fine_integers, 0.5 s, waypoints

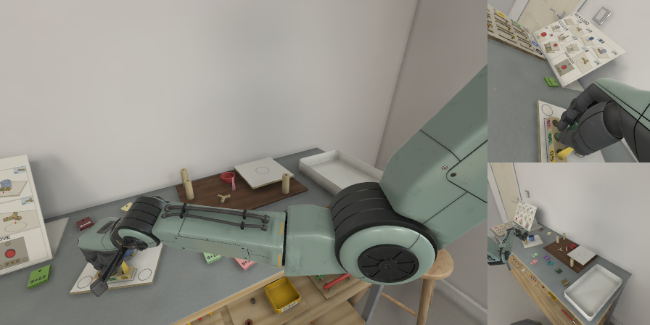R 538 533 57, 25 10 -96, 72 65 25, 0, tips 20 49 148, 31 63 150, 8 63 150, -13 49 73. Base. Camera 77 376 500, 81 -36 -46, -43 -90 -5
53760,53260,5701,12111,26834,2941,0,1970,4870,14805,3102,6285,14969,847,6250,14971,-1331,4927,7283,0,0,0

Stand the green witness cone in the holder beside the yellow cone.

53829,53277,5269,12165,27391,1723,0,2023,5236,14687,3058,6125,14909,831,6074,14895,-1332,4929,7272,0,0,0
